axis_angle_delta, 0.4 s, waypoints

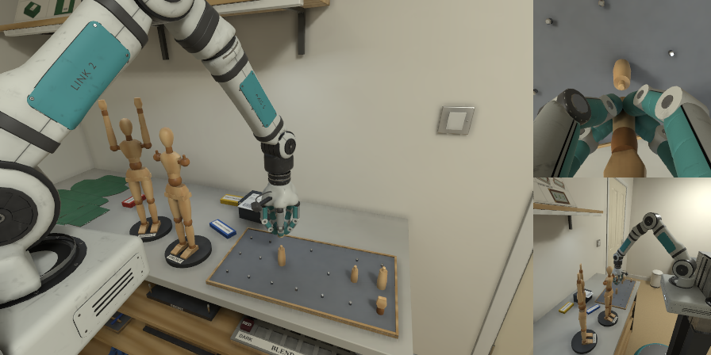R 519 -248 135, -1 0 -100, 97 22 -1, 13, tips 0 -13 147, 14 -5 146, 9 13 147, -8 12 147, -13 -4 147. Camera -141 -408 600, 88 26 -41, 26 -96 -4

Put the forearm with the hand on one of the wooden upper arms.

position: 0.0 0.0 -0.7; rotation: -0.04 0.11 -0.99 0.5; gripper: 0.0; thumb: 0.0 1.0 -0.5; index: -1.2 0.4 -0.7; middle: -0.9 -1.2 -0.8; ring: 0.7 -1.2 -0.7; little: 1.5 0.5 -0.8
